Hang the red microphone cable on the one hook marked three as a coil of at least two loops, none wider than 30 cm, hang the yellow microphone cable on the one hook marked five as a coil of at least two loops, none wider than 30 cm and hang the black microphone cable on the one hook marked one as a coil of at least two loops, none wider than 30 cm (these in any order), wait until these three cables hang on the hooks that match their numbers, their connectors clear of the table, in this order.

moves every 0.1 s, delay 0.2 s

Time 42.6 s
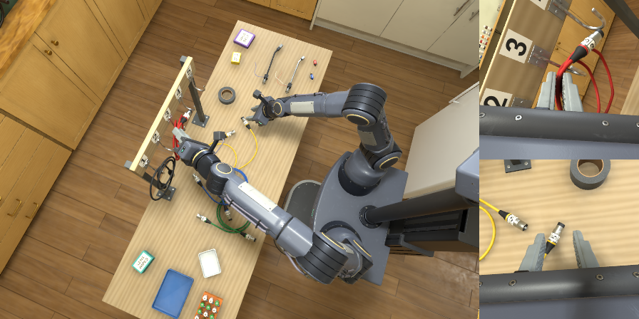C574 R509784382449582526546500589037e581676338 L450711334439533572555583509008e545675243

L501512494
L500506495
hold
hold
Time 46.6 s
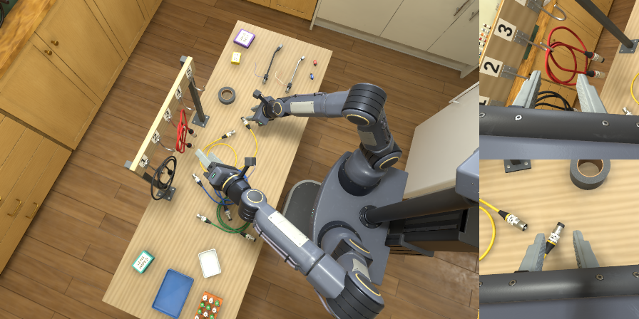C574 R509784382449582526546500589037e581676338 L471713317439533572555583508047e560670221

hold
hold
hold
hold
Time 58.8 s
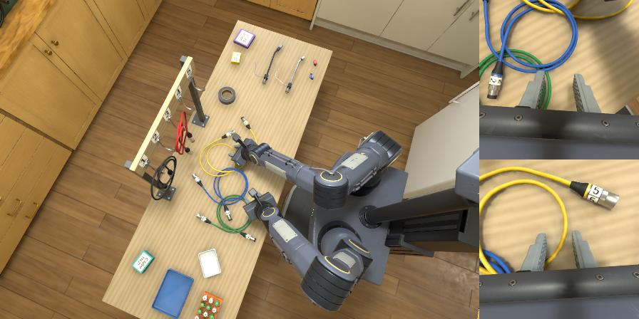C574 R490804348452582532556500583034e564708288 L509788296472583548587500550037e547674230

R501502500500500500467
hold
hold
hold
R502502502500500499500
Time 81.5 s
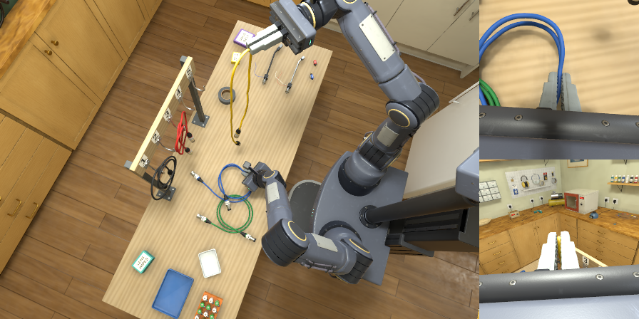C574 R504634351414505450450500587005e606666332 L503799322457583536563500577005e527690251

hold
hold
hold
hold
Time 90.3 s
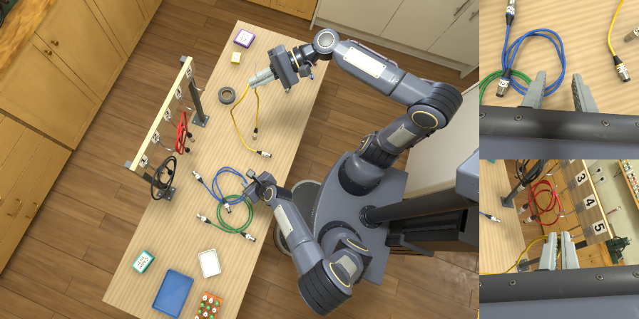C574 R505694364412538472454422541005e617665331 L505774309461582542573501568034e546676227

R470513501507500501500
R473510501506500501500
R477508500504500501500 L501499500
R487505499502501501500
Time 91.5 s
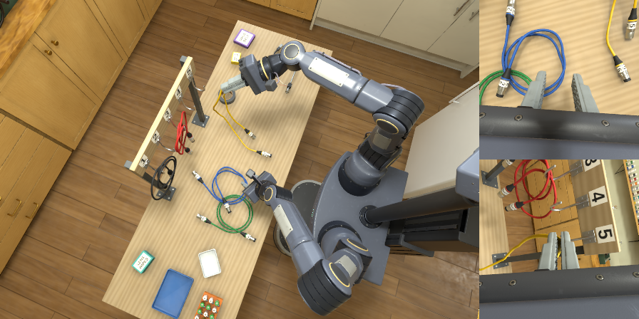C574 R485703366411540479455415528005e598668329 L505774309461582542573500568034e546675227

R482500504500511500500
R480499504501512500500e482509481
R481499505500511500500e481510483
R483500504500508501500e482509489
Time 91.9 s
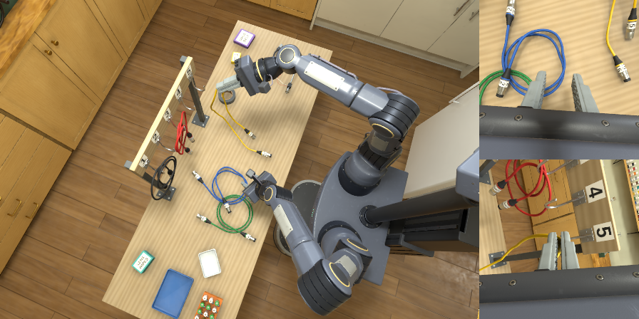C574 R479703367409541489458415533005e592671324 L505774309461582542573500568034e546676227

R485500506500505501500
R488500506
R489499506
R489500505500500500500
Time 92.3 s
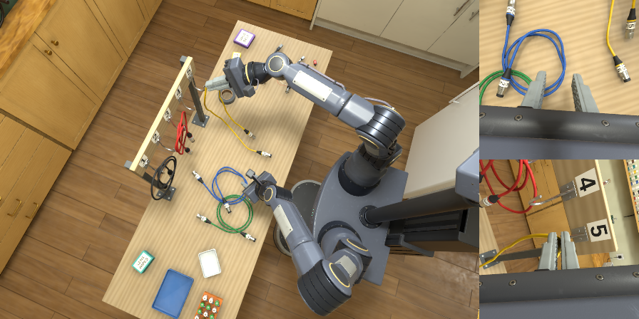C574 R472704369409541498462415537005e587673321 L505774309461582542573500568034e546676227

R489500505
R491500506
R495502508
R500504510
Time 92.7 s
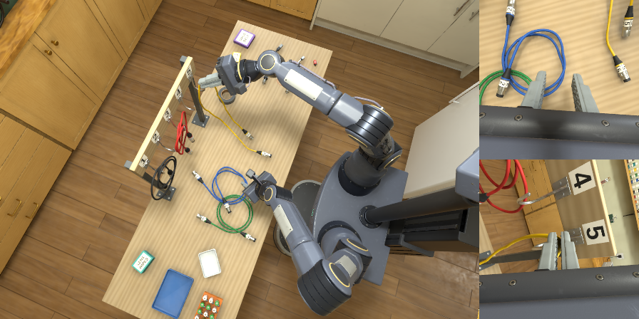C574 R467704372409541498462415537005e581676323 L505774309461582542573500568034e546676227

R503506510
R505508509
R504511506
R502513503
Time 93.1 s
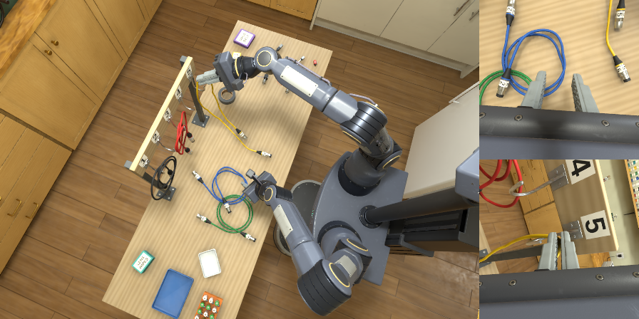C574 R466706376409541498462415537005e579677326 L505774309461582542573500568034e546676227

R501514501
R501515500e495503499
R501512500
hold
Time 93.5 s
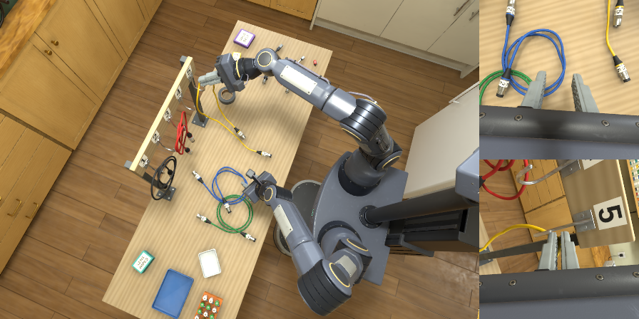C574 R466712377409540498462415537005e579677327 L505774309461582542573500568034e546676227

hold
hold
hold
hold
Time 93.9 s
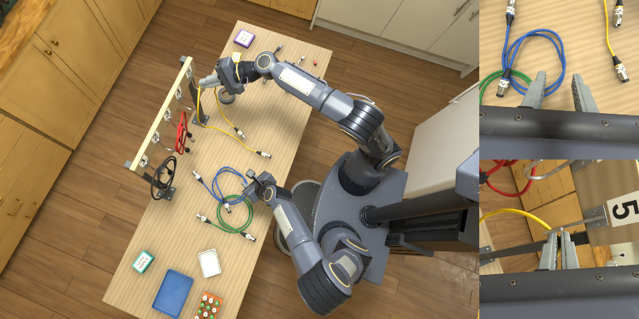C574 R466715377409540498462415537005e578678327 L505774309461582542573500568034e546675227

hold
hold
hold
R502500500500500500525
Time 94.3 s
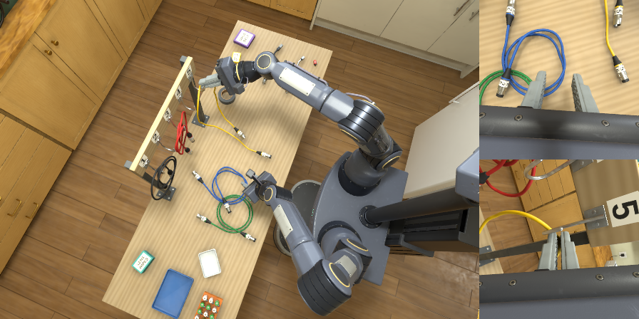C574 R466714377409541498462415537005e578678327 L505774309461582542573500568034e546676227

hold
R501499500
hold
hold
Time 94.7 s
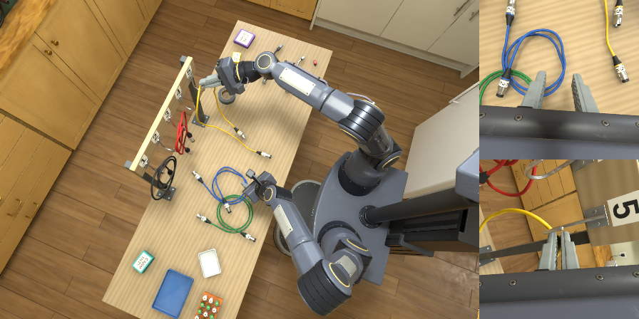C574 R466715377409541498462415537005e578678327 L505774309461582542573500568034e546676227

hold
R507505497
R515501497
R524494497500499498504
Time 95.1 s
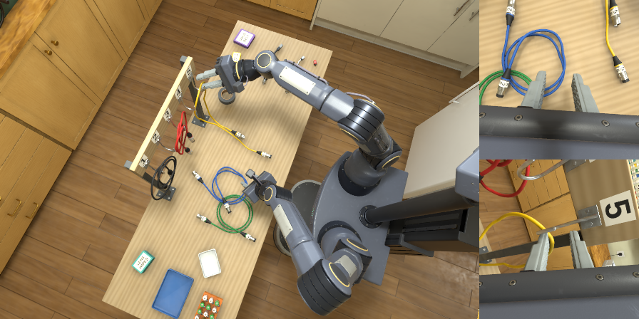C574 R466713378408539499464415537028e579677327 L505774309461582542573500568034e546675227

R530489497
R535491494500500500513e530485495
R538493491e535485494
R538495489500500500505e537487495
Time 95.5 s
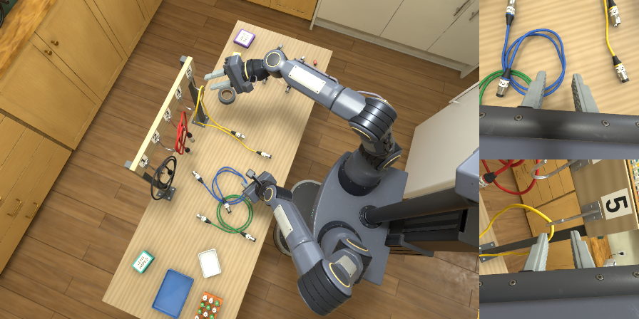C574 R474711377409541499462415537031e586673327 L505774309461582542573500568034e546676227

R531497490
R523498493
R511499497
hold
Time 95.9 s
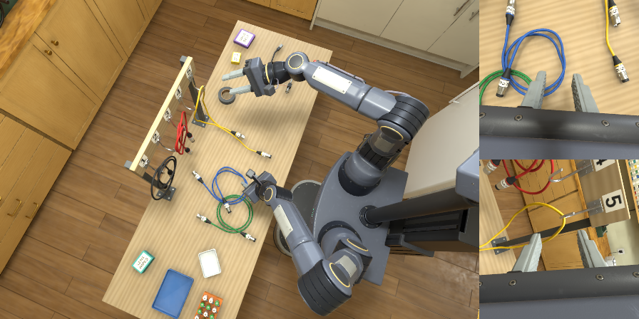C574 R489710373408540499462415537048e601668325 L505774309461582542573500568034e546676227

hold
R501499499
R503502501498501499500 L502500504
R507511507494503498500 L502504515500498500500
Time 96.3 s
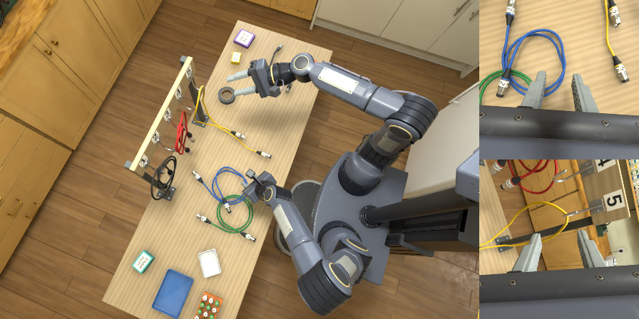C574 R491710372409540499462415537048e604667325 L505774309461582542573500568034e546676227

R512522514490505496500 L502508525501496500497
R515529518487507495500 L502509529501496501500
R517532520484508495500 L503509529501496501500
R517532520484509495500e488502510 L503509528500496501500
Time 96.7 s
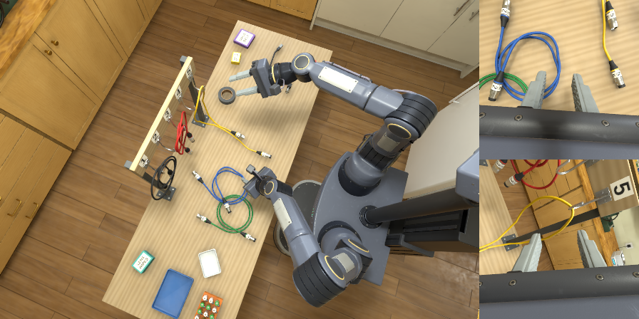C574 R494714375410543499461420545048e604667326 L505776315460582541571500570034e542677233

R517533520484509494500e486504509 L503509529500496501500
R516533517484508494500e485505511 L503508528501497501500
R516533516484508495497e485505513 L503509528501497500500
R516533515484508495500e483506512 L503509528501496500500
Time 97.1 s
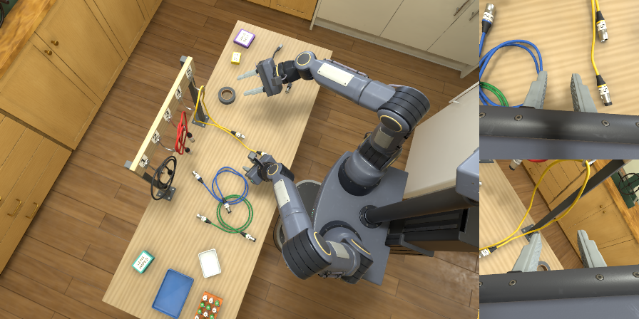C574 R501728384413550499463436567048e600668331 L506780327457581539567501574031e537680246

R515532514484508494495 L502509528501496501497
R515533512484509494500 L503508529501496501500
R514533511485509494500 L503508527500496500500
R513533509484508494496 L503508526500497500500
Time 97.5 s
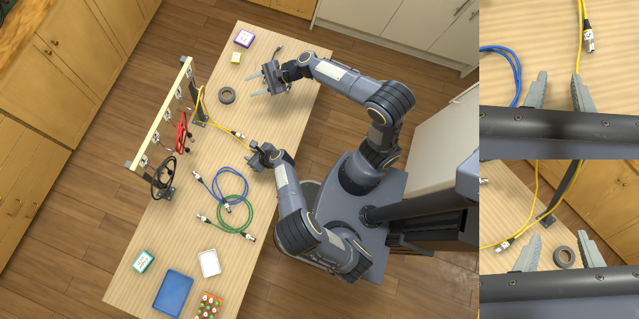C574 R507743390417556496468457585048e593670336 L507784340454581537563500578031e535686258

R513532509484508494493 L502507522501497501500
R513531508485508495500e478513514 L501503511
R512528507486508495500 L501500502
R509524505488507496500
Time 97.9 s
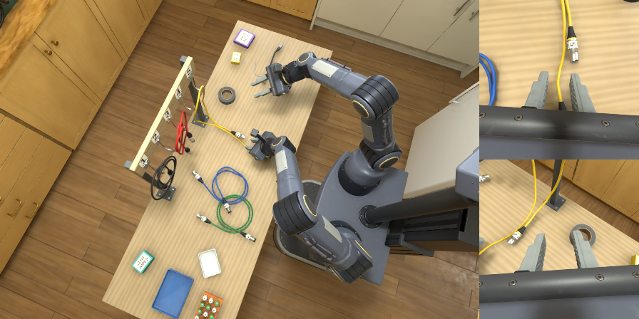C574 R512757395421561493476481595036e586674343 L508788351452580535559500581028e534691270

R506516503492504497500
R504508501496502499500
hold
hold
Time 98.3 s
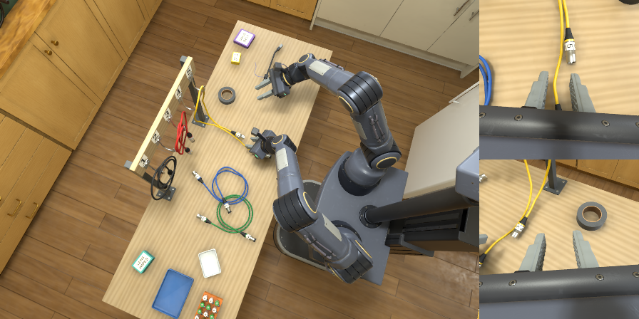C574 R516768398424564489485499599036e580679348 L508788352451580535558500581028e534691270

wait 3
L500499499
L499499499
hold
hold
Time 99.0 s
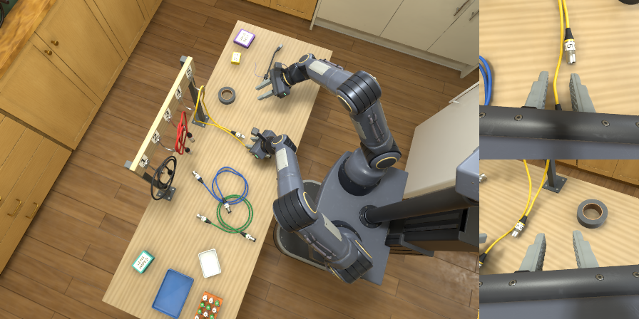C574 R516768398424564489486500599036e579679348 L508788352451580535559500581028e534691270

L501499499
hold
L497507500
L492517503
L489522505
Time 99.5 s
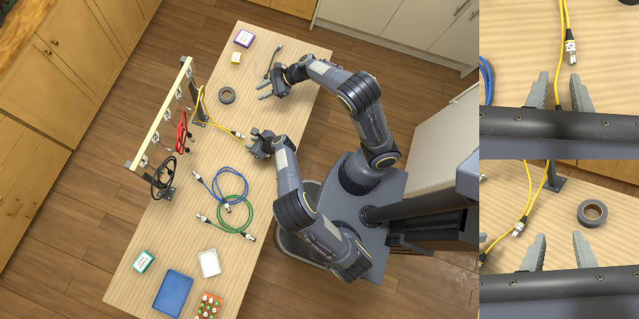C574 R516768398424564489486500599036e579679348 L507789352451580535558500581028e534692271

L490523505500500499500
L493520502
L496517501
L498515500
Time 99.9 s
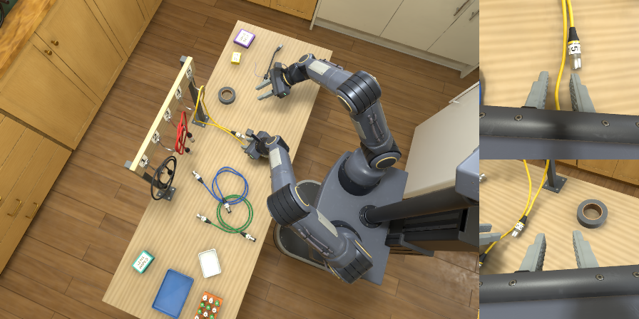C574 R516768398424564489486500599036e579679348 L503798354452581535558500581028e531697275

L500513499
L501508499
L501503499
hold
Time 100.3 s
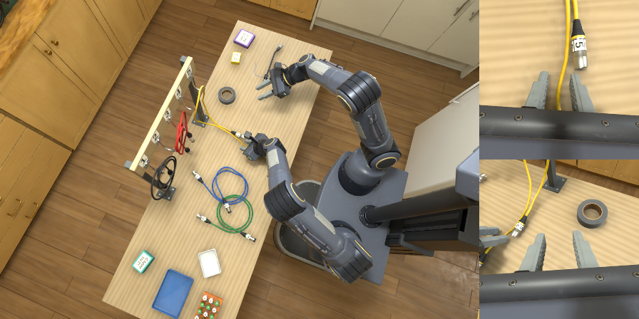C574 R516768398424564489486500599036e580679348 L502804354452581535558500581028e530702278

hold
L501500499500500500472
hold
hold
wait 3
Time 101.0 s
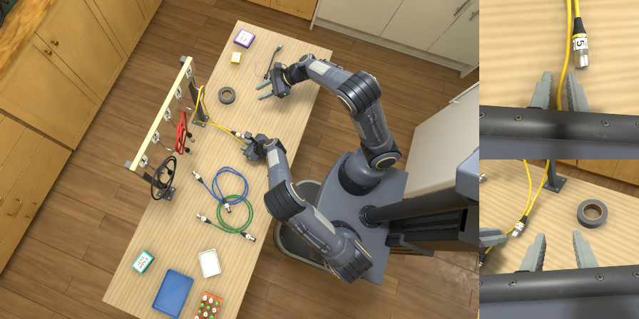C574 R516768398424564489486500599036e579679348 L502804354452581535558500581013e530702278

L500496500
L500487500
L499477498
L500472496
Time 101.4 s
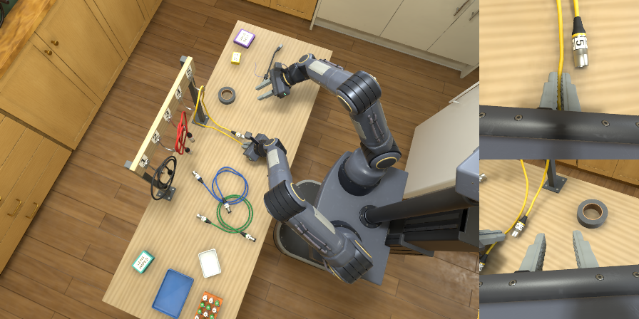C574 R516768398424564489486500599036e579679348 L503804354452581535558500581004e530702278

L499472496
L500476497
L500483498
L501491499
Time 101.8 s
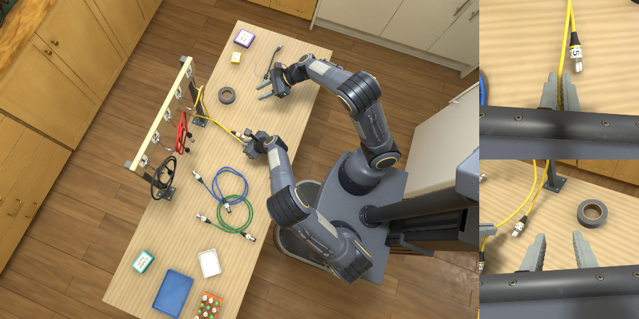C574 R516768398424564489486500599036e580679348 L502794353452581535558500581004e531696273

hold
hold
hold
L504489499500506500500
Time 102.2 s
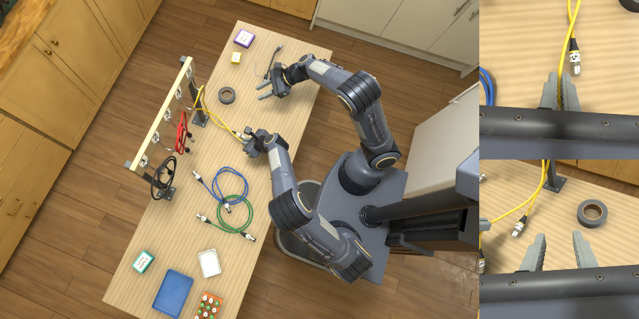C574 R516768398424564489486500599036e580679348 L502789353452581535558500581004e532694271

L508478499500512500500
L512469499500516500500
L513465500500519500500
L513463501500520501500
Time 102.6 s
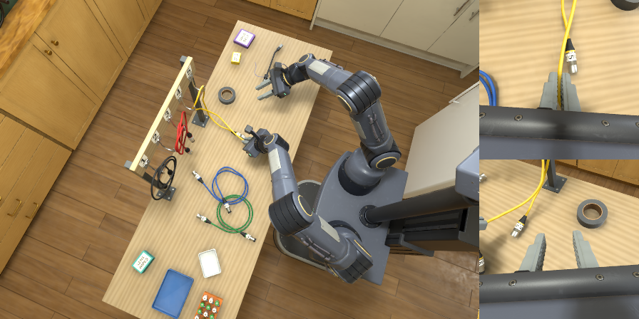C574 R516768398424564489486500599036e580679348 L503785353455581538565500576004e532692267

L512463501501519501500
L509462501501519503500
L505461500500519505500
L502460501500519507500
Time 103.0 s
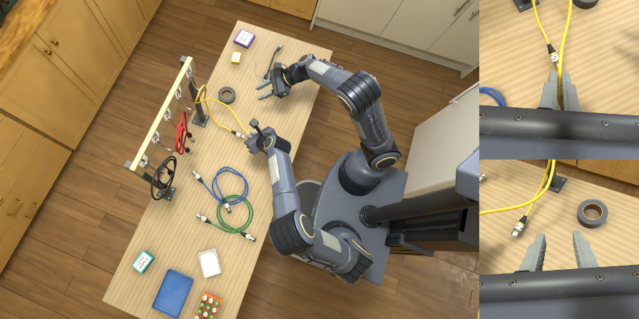C574 R516768398424564489486500599036e579679348 L509770354467580549583501555004e531687254

L500460501500518508500
L497460501501517509500
L494461501501516511500
L492460502501516512500
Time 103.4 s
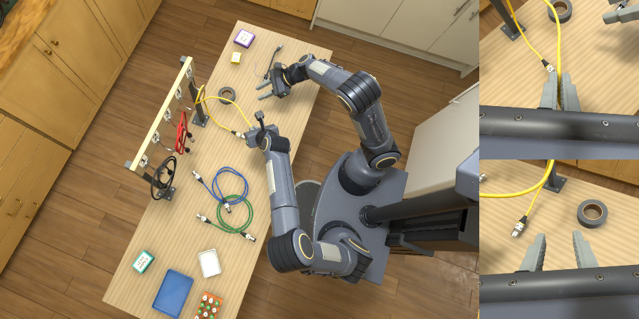C574 R516768398424564489486500599036e579679348 L510753354474577558595509530004e530687245

L491460502501516513500
L489463503501514514500
L487464504502512515500
L486465506502511516500
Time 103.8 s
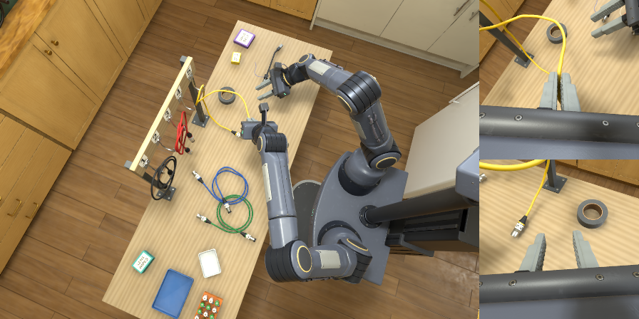C574 R516768398424564489486500599036e579679348 L507736355476572565596525508004e528687239

L485468506502510517500
L484470507502508518500
L482472508502506518500
L481474510502505519500
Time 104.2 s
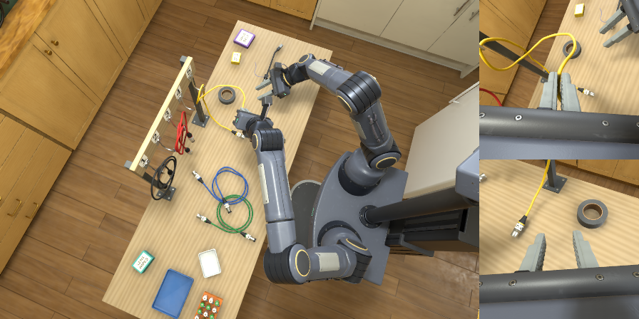C574 R516768398424564489486500599036e580679348 L499721358470563571586550492004e528688239

L480476510503504519500
L481477509503503519500
L482478508503503518500
L485482508502503516500
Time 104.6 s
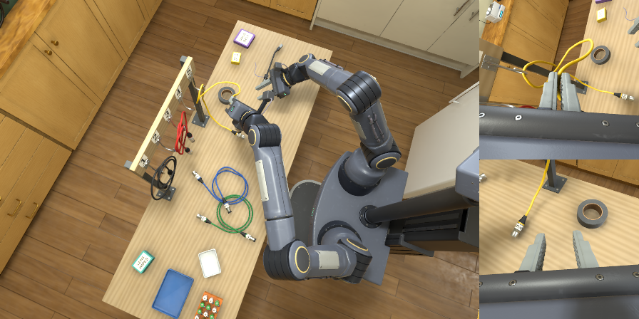C574 R516768398424564489486500599036e580679348 L492711362461553575571569488004e528688241

L489486506502502512500
L495492503
L499496500501500502500
hold
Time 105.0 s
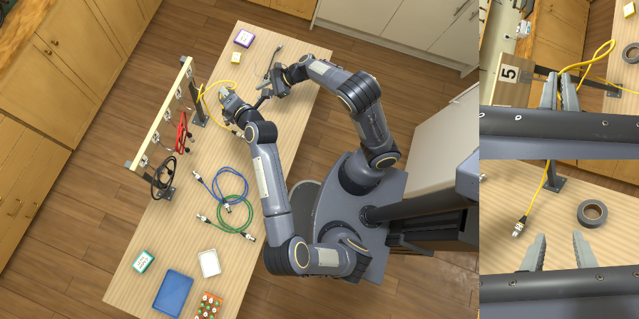C574 R516768398424564489486500599036e580679348 L485704366453541579553584488004e528688243

hold
hold
hold
hold
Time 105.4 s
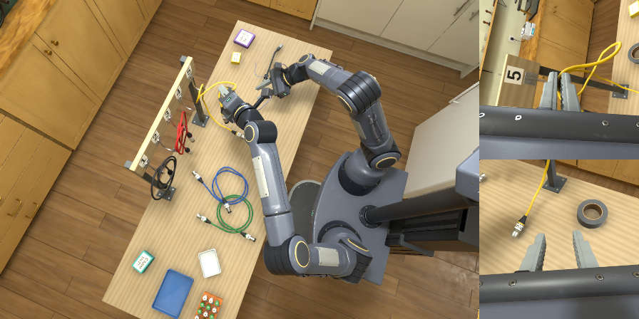C574 R516768398424564489486500599036e580679348 L485703366453539579552585489004e528688243

L501500498
hold
hold
hold
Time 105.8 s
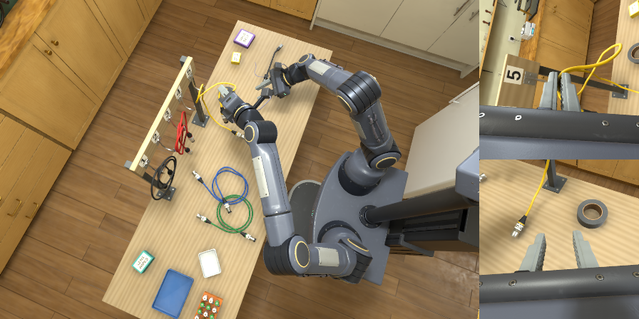C574 R516768398424564489486500599036e580679348 L485703366453539579552585489004e528688243

hold
hold
hold
L492499504
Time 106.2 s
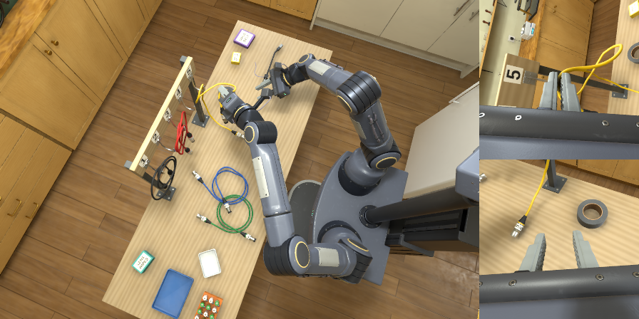C574 R516768398424564489486500599036e580679348 L485703366453539579552585489004e528688243

L483499509
L478500511
L479499510
L483499508
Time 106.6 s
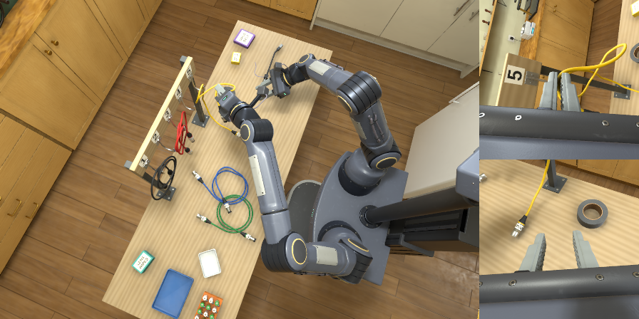C574 R516768398424564489486500599036e580679348 L481703368453540579552585488004e526691246

L485500506
L486500504
L487499503
L489499504
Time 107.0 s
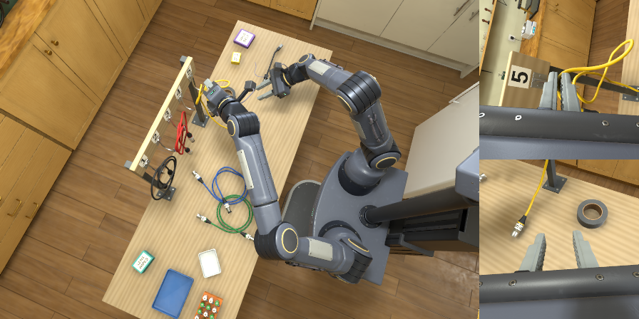C574 R516768398424564489486500599036e580679348 L472704372453540579552585488004e522697253

L489500503
L490503499
L492504494
L494506491
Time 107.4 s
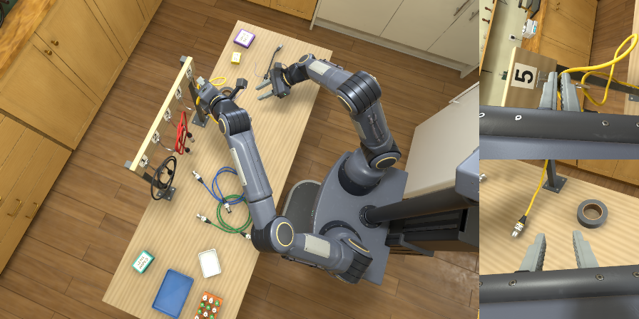C574 R516768398424564489486500599036e580679348 L467704374453540579552585488004e520700256

L496508490
L497511492
L499514496
L500515498
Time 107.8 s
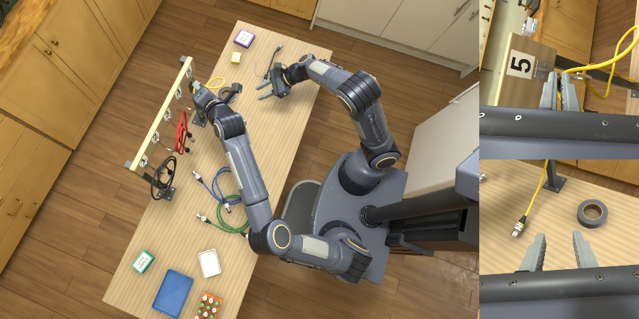C574 R516768398424564489486500599036e580679348 L464707371453539579552585489004e519701252

L501514499
L501509498
hold
hold
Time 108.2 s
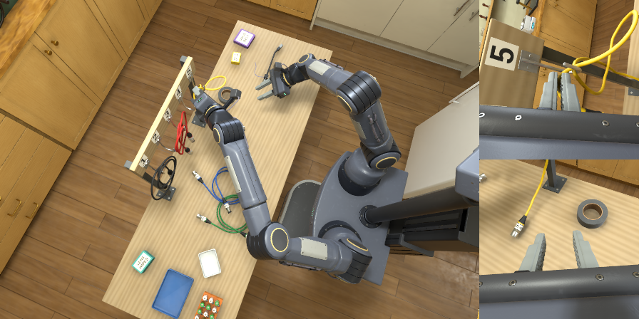C574 R516768398424564489486500599036e580679348 L463714371453539579552585489004e518702251

hold
hold
hold
hold
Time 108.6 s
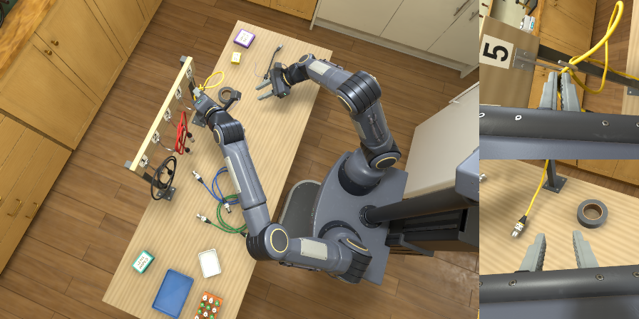C574 R516768398424564489486500599036e580679348 L463714370453539579552585489004e518702251

hold
hold
hold
hold
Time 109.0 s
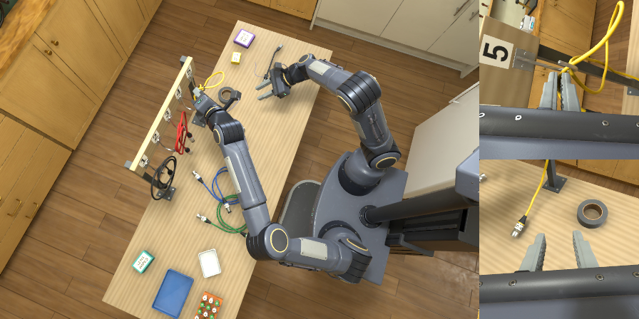C574 R516768398424564489486500599036e580679348 L463714370453539579552585489004e518702251

hold
hold
L501499499500500500525
hold
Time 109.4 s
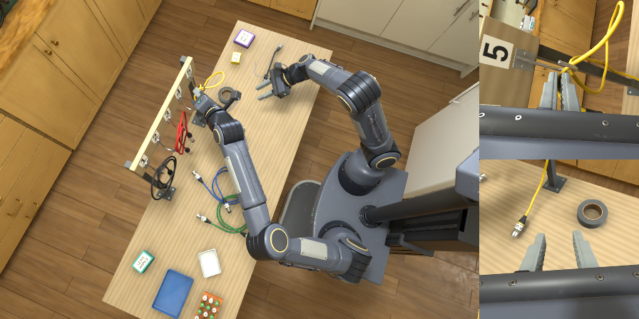C574 R516768398424564489486500599036e580679348 L463714370453539579552585489004e518702251

hold
hold
hold
hold
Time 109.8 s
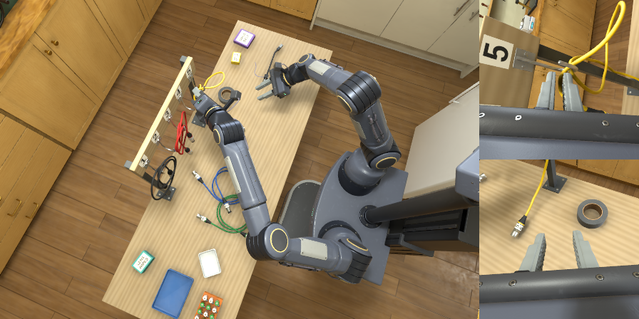C574 R516768398424564489486500599036e580679348 L463714370453539579552585489016e518702251

L502498497
L507495490
L512491483500500500504
L519489478
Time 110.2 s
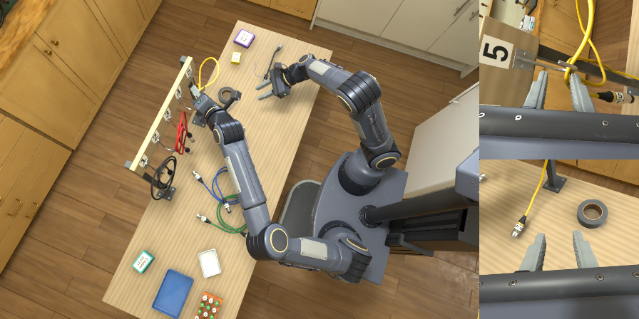C574 R516768398424564489486500599036e580679348 L463714370453540579552585489029e518702251

L525491477500500500513
L532493478
L533495480500500500508
L530497483
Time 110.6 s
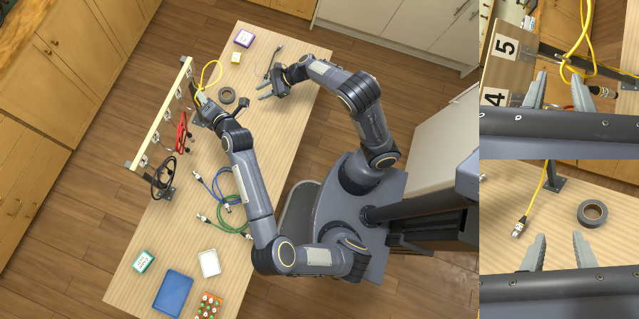C574 R516768398424564489486500599036e580679348 L471710362453539579552585489039e522695241

L522498489
L511499494
hold
hold
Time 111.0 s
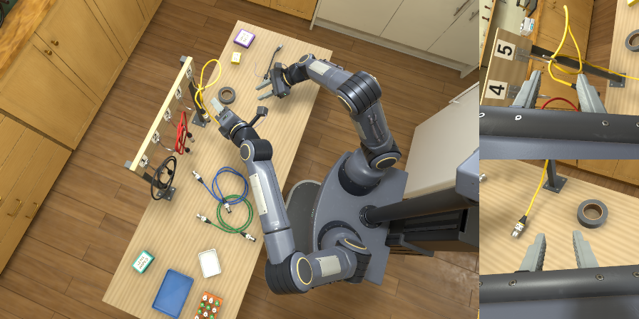C574 R516768398424564489486500599036e579679348 L482709355452539579552585489047e529687233

hold
hold
hold
hold
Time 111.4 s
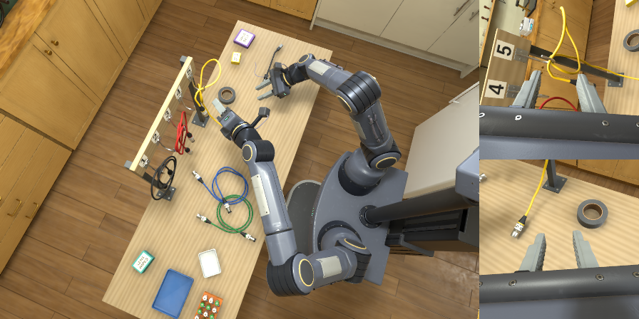C574 R516768398424564489486500599036e579679348 L483709355453539579552585489047e529687232

hold
hold
hold
hold
